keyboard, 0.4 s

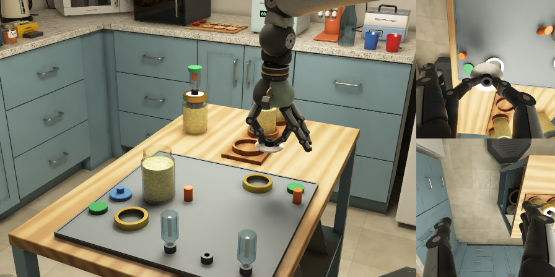R 430 283 1768, 0 100 0, -33 0 -94, 126, tips 0 -75 145, 23 74 147, 0 74 147, -23 74 147. L 150 461 1052, 0 100 0, -93 0 37, 17, tips 0 20 144, 23 -91 138, 0 -15 146, -23 -83 143. Base. Camera 615, 0 40 92, 100 -1 0

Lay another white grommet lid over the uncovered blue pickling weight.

L> d5 r23 w88 x15
